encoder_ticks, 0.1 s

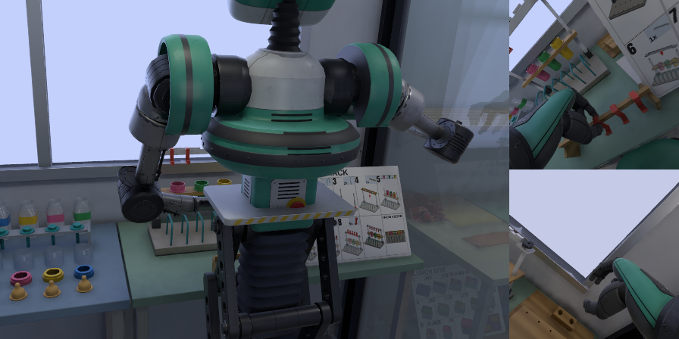R joints -4 63 3 117 48 -42 19, 510 -335 356, 40 7 -91, 90 16 41, 38, tips 15 20 124, 24 73 126, 7 73 125, -9 40 66, -21 39 60. L joints 22 16 -88 100 -15 -84 89, 258 -65 62, 1 1 -100, -100 1 -1, 4, tips 15 -32 124, 16 -58 126, 7 -44 67, -9 -40 59, -21 -40 53. Torso joints 440. Base. Camera -945 391 724, 89 -33 -31, -32 -94 6
2004,2761,2082,3377,2597,1575,2261,38,15,20,124,24,73,126,7,73,125,-9,40,66,-21,39,60,2293,2229,1049,3188,1872,1092,3058,4,15,-32,124,16,-58,126,7,-44,67,-9,-40,59,-21,-40,53,440,0,0,2048

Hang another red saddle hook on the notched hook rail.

2003,2762,2084,3378,2597,1574,2262,38,15,20,124,24,73,126,7,74,125,-10,40,66,-21,39,60,2303,2234,1045,3216,1882,1068,3055,0,15,-39,123,17,-49,123,6,-44,65,-10,-40,59,-21,-41,52,440,0,0,2048
